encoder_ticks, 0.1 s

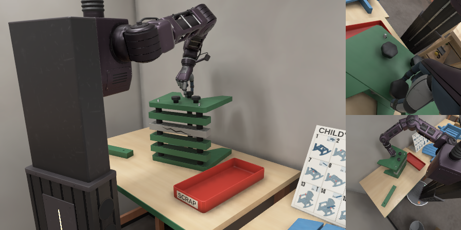R joints 106 12 -132 66 139 -80 -139, 521 -72 1047, 26 -2 -97, -96 9 -26, 25, tips 12 14 104, 13 66 106, 5 37 53, -8 37 47, -19 35 43. Torso joints 766. Base. Camera -636 -665 1290, 83 49 -26, 50 -87 -4
3257,2181,547,2803,3630,1139,465,25,12,14,104,13,66,106,5,37,53,-8,37,47,-19,35,43,766,0,0,2048

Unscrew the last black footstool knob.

3250,2244,586,2842,3648,1231,785,28,13,12,104,12,67,105,5,37,58,-8,34,51,-18,34,47,766,0,0,2048
